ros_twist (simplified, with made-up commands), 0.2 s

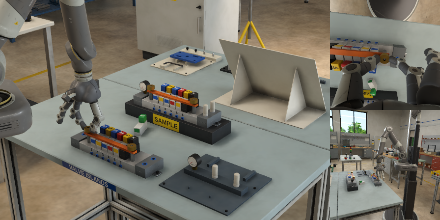R 385 105 96, 0 0 -100, -43 90 0, 21, tips 0 -25 175, 30 108 168, 0 20 177, -30 107 171. Base. Camera -143 -1549 938, 41 81 -42, 89 -46 -2

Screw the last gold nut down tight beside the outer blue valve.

twist: {linear: {x: 0.003, y: -0.001, z: 0.000}, angular: {x: -0.02, y: -0.01, z: -1.96}}
gripper: {position: 0.006}
thumb: {thumb_x: 0.000, thumb_y: 0.000, thumb_z: 0.000}
index: {index_x: 0.000, index_y: -0.019, index_z: 0.010}
middle: {middle_x: 0.000, middle_y: 0.000, middle_z: 0.000}
ring: {ring_x: 0.000, ring_y: -0.028, ring_z: 0.018}
cmd_vel: {linear: {x: 0.000, y: 0.000}, angular: {z: 0.00}}
